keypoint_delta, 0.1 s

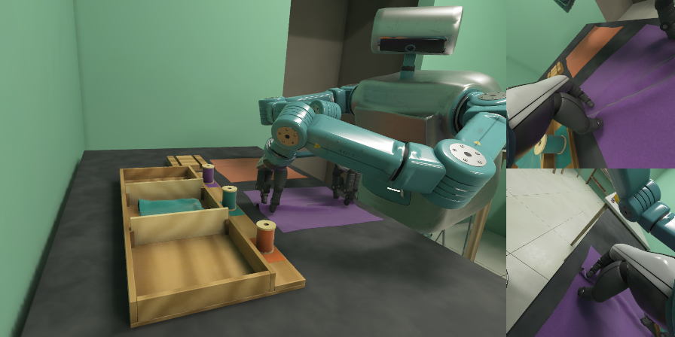R 243 271 742, 0 100 -1, 36 -1 -93, 15, tips 15 25 125, 14 67 127, 7 44 75. L 54 271 672, -1 100 1, 36 1 -93, 16, tips 15 -26 125, 14 -71 126, 6 -44 74. Base. Camera 1087, 2 28 96, 100 -7 0

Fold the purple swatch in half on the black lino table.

R499504500503499493496500513t500506500i501489499m500500499 L499504499499499506505500490t500496500i501510499m500500500 B500500500
